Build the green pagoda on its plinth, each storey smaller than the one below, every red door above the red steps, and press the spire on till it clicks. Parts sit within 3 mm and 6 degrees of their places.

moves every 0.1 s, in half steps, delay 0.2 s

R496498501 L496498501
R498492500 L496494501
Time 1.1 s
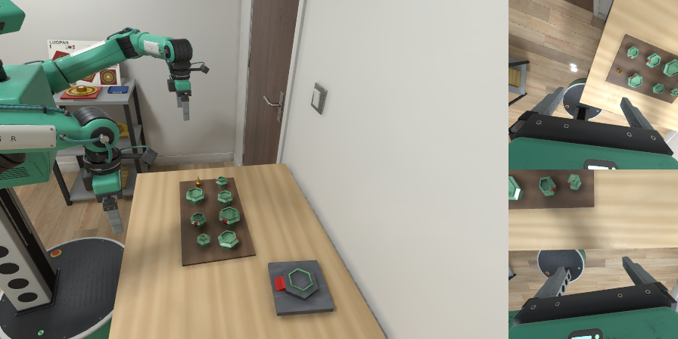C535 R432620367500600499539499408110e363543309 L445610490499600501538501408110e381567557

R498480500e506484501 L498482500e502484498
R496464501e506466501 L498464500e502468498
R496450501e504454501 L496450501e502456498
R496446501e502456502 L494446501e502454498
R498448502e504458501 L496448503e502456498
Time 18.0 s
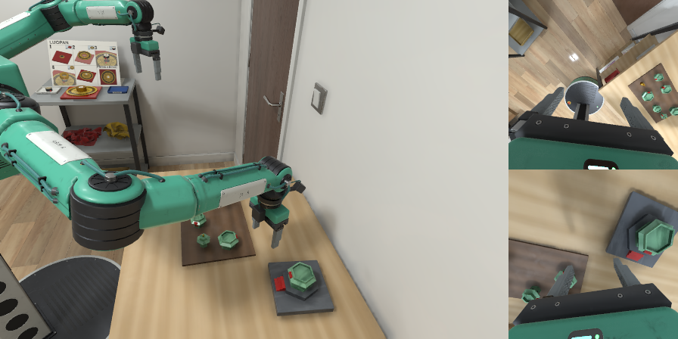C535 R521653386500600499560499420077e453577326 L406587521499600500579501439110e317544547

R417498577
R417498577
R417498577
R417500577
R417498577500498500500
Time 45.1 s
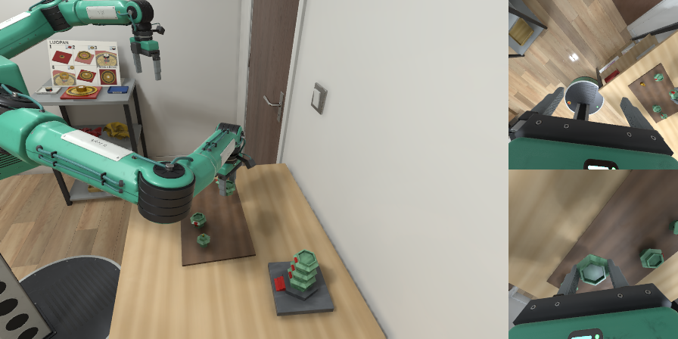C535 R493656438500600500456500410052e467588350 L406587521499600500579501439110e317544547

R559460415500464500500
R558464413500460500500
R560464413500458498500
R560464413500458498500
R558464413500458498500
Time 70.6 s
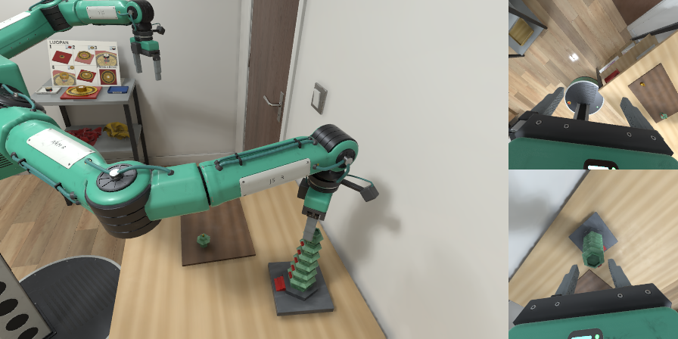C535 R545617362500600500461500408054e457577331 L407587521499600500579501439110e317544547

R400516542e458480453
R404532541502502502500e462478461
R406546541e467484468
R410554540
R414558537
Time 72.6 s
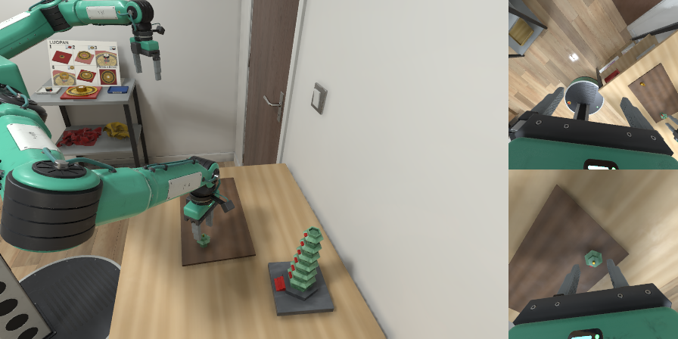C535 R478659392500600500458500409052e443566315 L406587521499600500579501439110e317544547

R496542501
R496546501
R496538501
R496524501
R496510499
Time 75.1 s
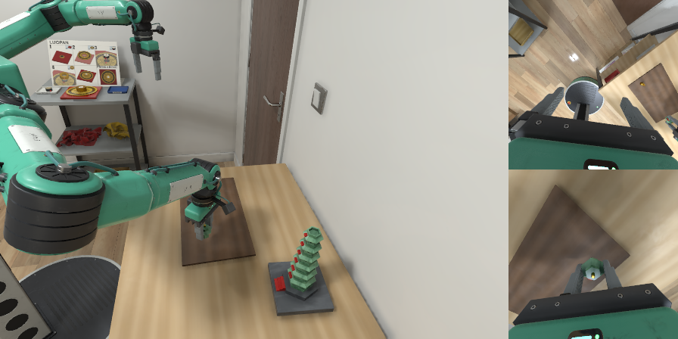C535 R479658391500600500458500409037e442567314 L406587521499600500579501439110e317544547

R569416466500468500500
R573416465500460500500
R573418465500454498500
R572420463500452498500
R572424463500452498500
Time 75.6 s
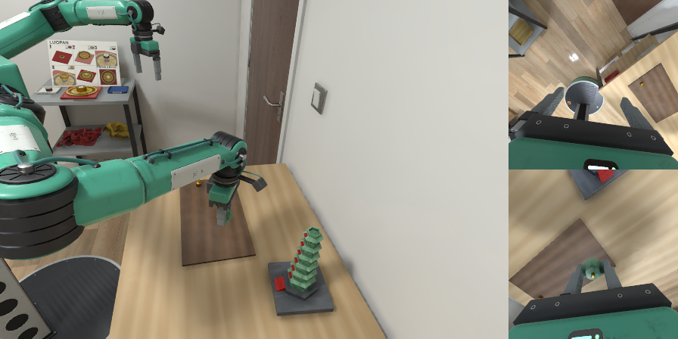C535 R496635384499600500480500402037e439565312 L406587521499600500579501439110e317544547

R578426462500450498500e529524523
R580430462500452498500
R586438459500452498500
R590450458498452498500
R593466455498456498500
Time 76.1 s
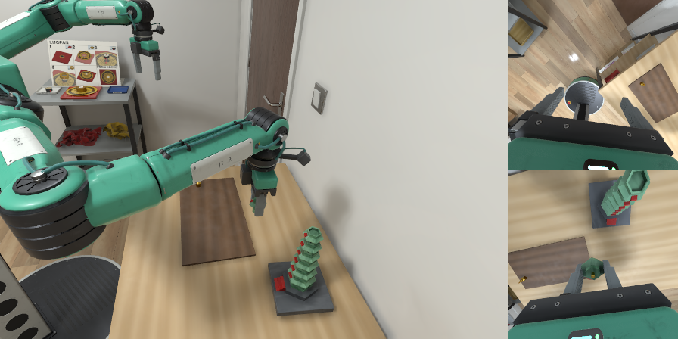C535 R516616374500600501524501403037e444569316 L406587521499600500579501439110e317544547

R593482455500464498500
R584500459500474498500
R569514466497482496500
R543520479
R522520488
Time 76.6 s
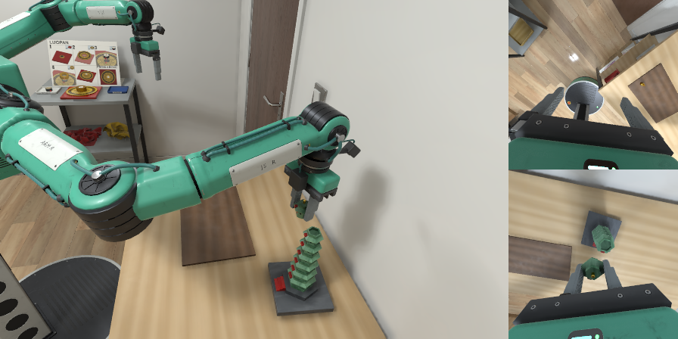C535 R540608362499600502557502418037e456576329 L407587521499600500579501439110e317544547

R505514495
hold
hold
R498496500500500500500
hold
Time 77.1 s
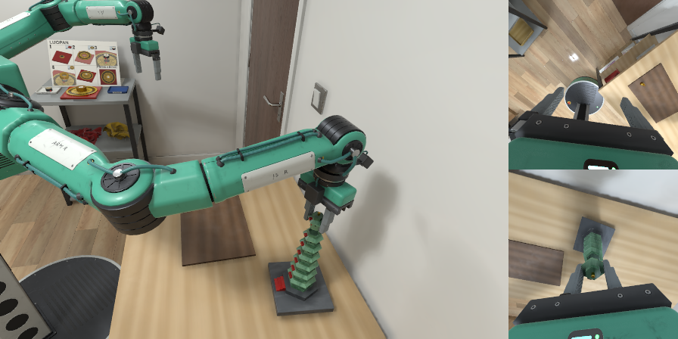C535 R547613359500600500560500420037e459577334 L406587521499600500579501439110e317544547

hold
R496498499
R496502499
R496506501
R498506500498498500500
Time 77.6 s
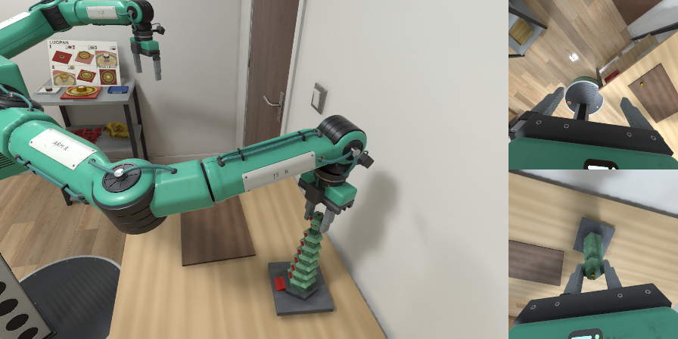C535 R547613359500600500560500420037e459578334 L406587521499600500579501439110e317544547

R498508500
R496508501
R496508499
R496508499
R496508499
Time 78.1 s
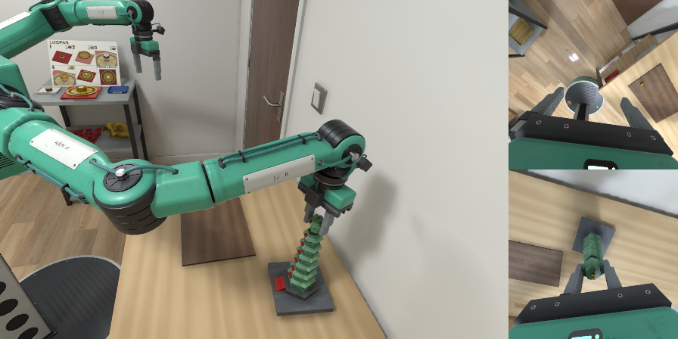C535 R547616360500600499561500420037e459578334 L406587521499600500579501439110e317544547

R496508501
R496506501
hold
R496500499
hold
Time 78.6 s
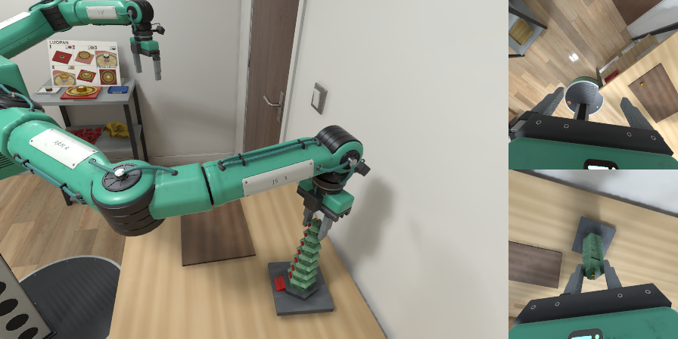C535 R547618360500600499560500420037e459578334 L406587521499600500579501439110e317544547

hold
R498500500500500500515
hold
hold
hold
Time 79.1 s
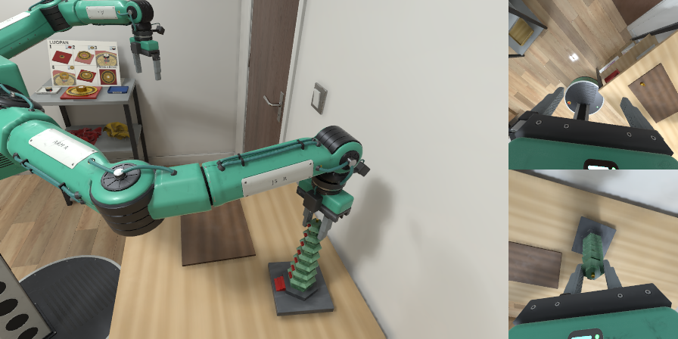C535 R547618359500600500560500420040e459578334 L406587521499600500579501439110e317544547

R496492499
R496478499
R494460501
R491444508
R483434518500500500482
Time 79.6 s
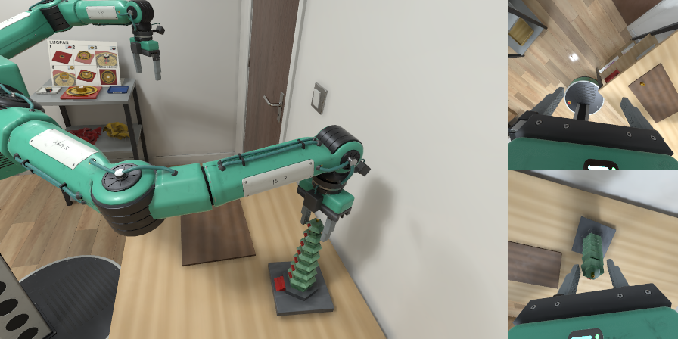C535 R547617359500600500560500420052e459578334 L406587521499600500579501439110e317544547

R463444542
R443464564
R431486577
R428502581
R429516583
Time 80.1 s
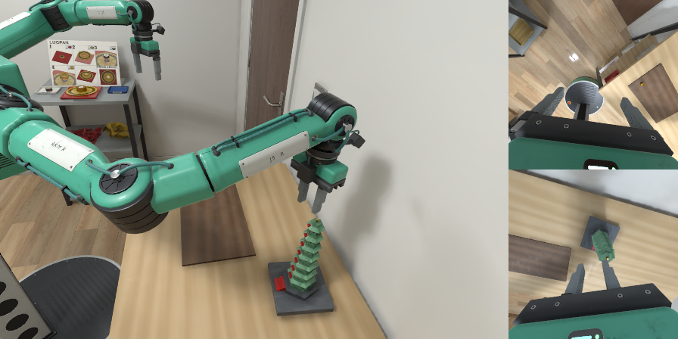C535 R541605368500600499560499420034e459577333 L406587521499600500579501439110e317544547

R431526583
R432534581502500502500
R430538581
R430540581
R432544579
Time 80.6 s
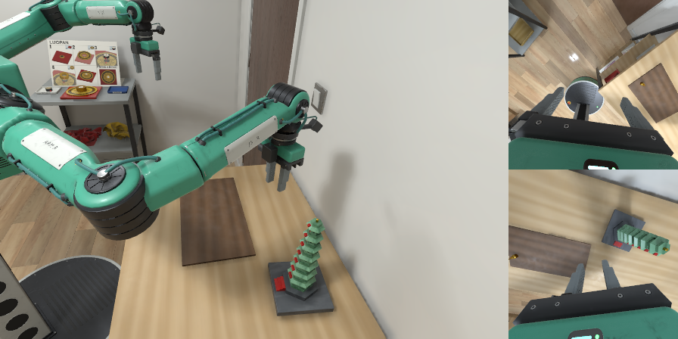C535 R522610391500600499560499420034e456575329 L406587521499600500579501439110e317544547

R434544578
R432544579
R434542578
R433544576
R433544576e524522538
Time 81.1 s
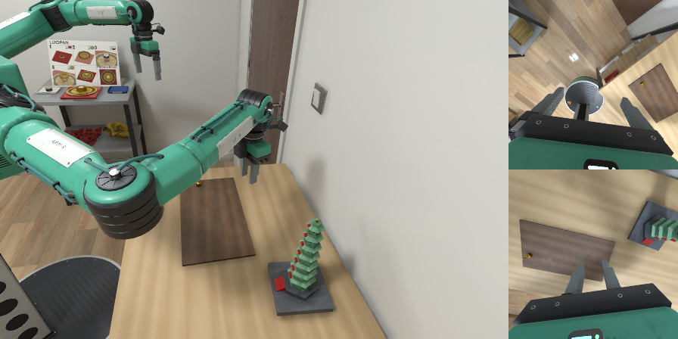C535 R507621410500600499560499420034e458578332 L406587521499600500579501439110e317544547

R432544579e525522544
R434542578
R435542576
R433542576
R433542576
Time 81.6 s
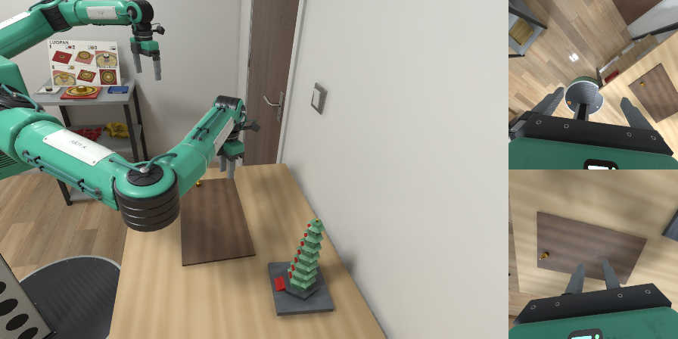C535 R490633431500600500560500420034e463583342 L406587521499600500579501439110e317544547

R435542576
R435544576
R435546574
R440548569e510540573
R448548559e506534564
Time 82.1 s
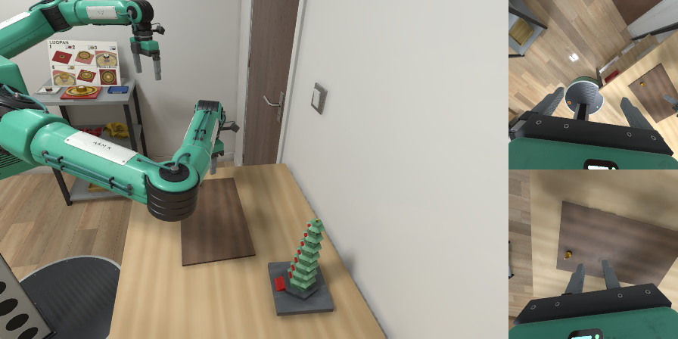C535 R473645451500600500560500420034e469594359 L406587521499600500579501439110e317544547

R460544545e503526548
R473538528e500522531
R486528513
R493514505
hold
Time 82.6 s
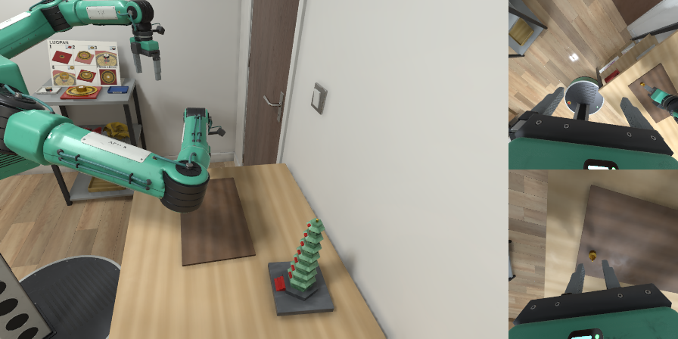C535 R462658465500600500560500420034e470602373 L406587521499600500579501439110e317544547

hold
hold
R499514494
R498532492
R498544492
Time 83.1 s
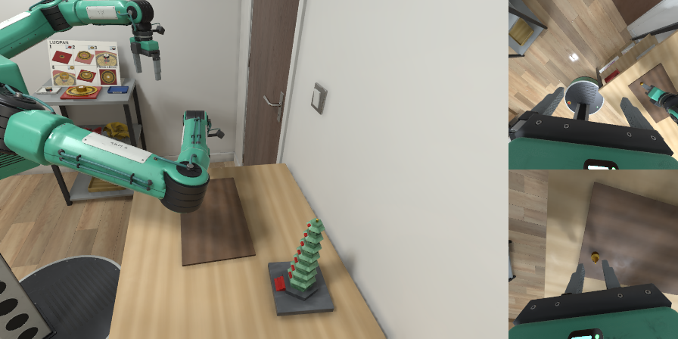C535 R461661465500600500560500420034e470603373 L406587521499600500579501439110e317544547

R497546496
R498540498
R498528500
R498512498
hold
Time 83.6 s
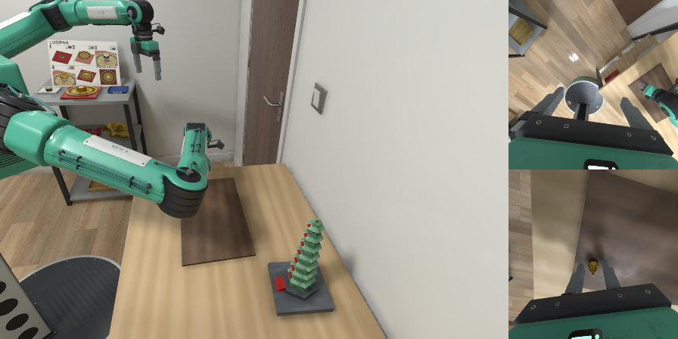C535 R462672464500600500560500420034e469607373 L406587521499600500579501439110e317544547

hold
R498498500502500500466
hold
hold
hold
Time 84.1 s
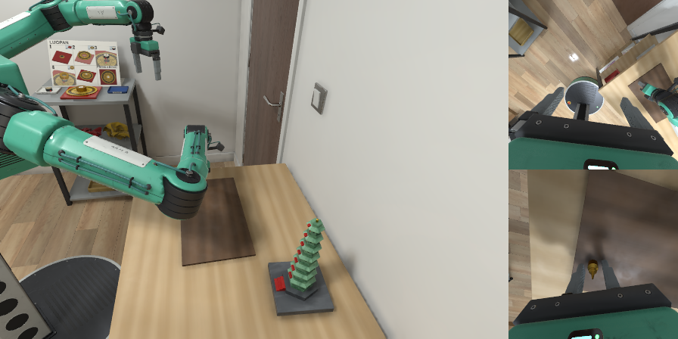C535 R462672464500600501560501420022e469607372 L406587521499600500579501439110e317544547

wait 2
R496480499
R498458498
R505432493
R511416484
R526414464
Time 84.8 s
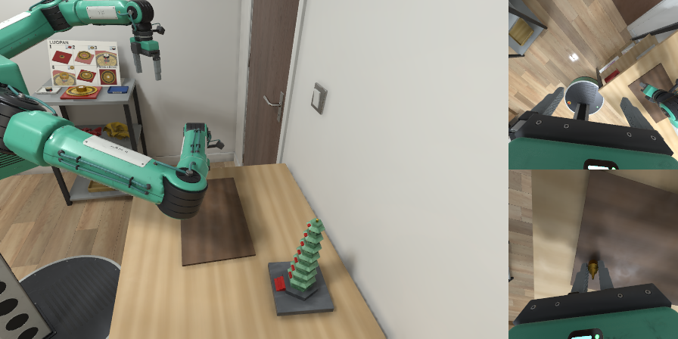C535 R462669464500600501560501420019e469606372 L406587521499600500579501439110e317544547

R541418447
R552428435498500500500
R556436430
R559442425
R559446425
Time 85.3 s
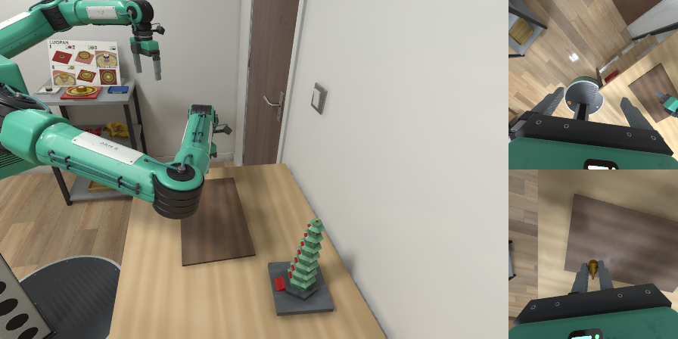C535 R470648454500600501560501420019e469596361 L406587521499600500579501439110e317544547

R559446425
R560446423
R558448423
R560448423
R561446425
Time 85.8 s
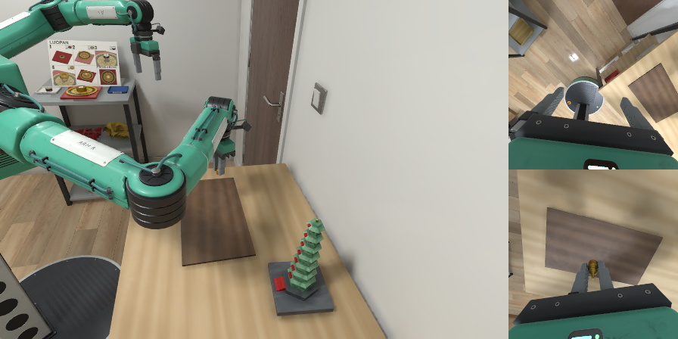C535 R488633432500600500561500420019e463584341 L406587521499600500579501439110e317544547

R559446425
R559446425
R558446423
R560446423
R558446423
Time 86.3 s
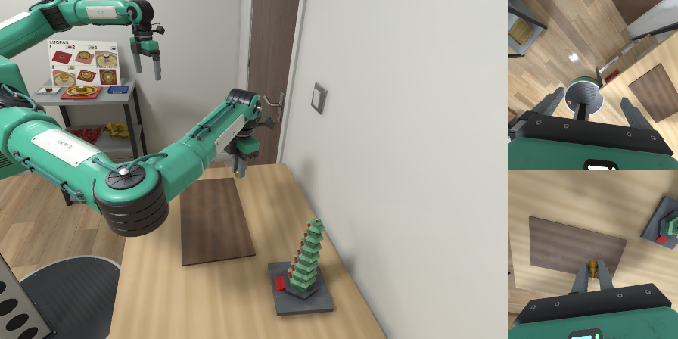C535 R503621414499600500561501420019e459578333 L406587521499600500579501439110e317544547

R559448425
R559448425
R562450423
R562454421
R562462421
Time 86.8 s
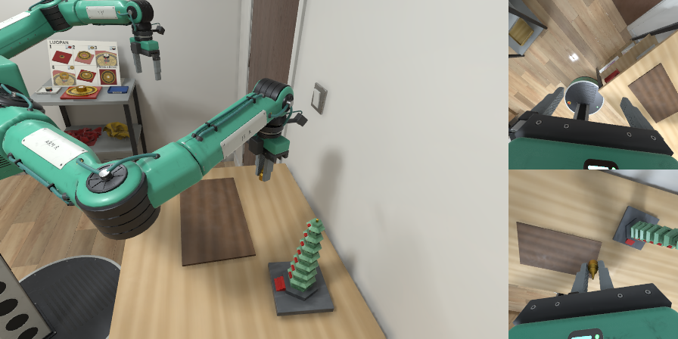C535 R519608394499600500561501420019e456575330 L406587521499600500579501439110e317544547

R562470421497500496500
R563480418
R563490418
R556504430
R542512445
